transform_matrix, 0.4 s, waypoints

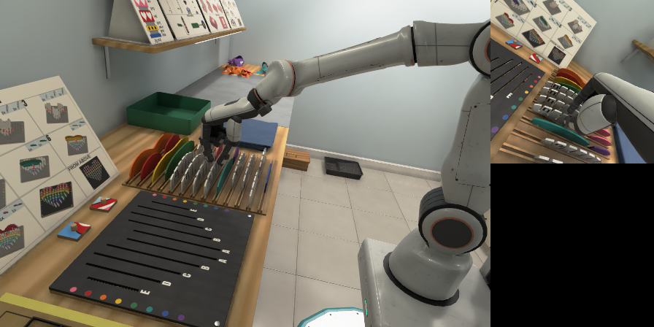R 639 -97 909, 8 0 -100, 100 -1 8, 0, tips 21 51 177, 23 81 178, 9 62 105, -14 57 94, -30 55 85. Base. Camera 407 641 1302, 17 -87 -46, -96 -25 12
matrix: 0.013 0.997 0.081 0.639 1.000 -0.013 0.001 -0.097 0.002 0.081 -0.997 0.909; gripper: 0.000; thumb: 0.021 0.051 0.177; index: 0.023 0.081 0.178; middle: 0.009 0.062 0.105; ring: -0.014 0.057 0.094; little: -0.030 0.055 0.085
base: 0.000 0.000 0.000

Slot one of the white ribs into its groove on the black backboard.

matrix: 0.014 0.996 0.085 0.639 1.000 -0.014 0.001 -0.096 0.002 0.085 -0.996 0.888; thumb: 0.021 0.058 0.177; index: 0.023 0.076 0.178; little: -0.030 0.055 0.084
